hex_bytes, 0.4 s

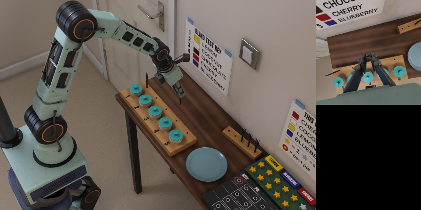R 60 1202 1165, 29 93 20, 57 0 -82, 15. Base. Camera 2164, -1 74 67, 100 2 0

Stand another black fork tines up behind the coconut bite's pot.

64C4147DC7D8801859EC1800800800
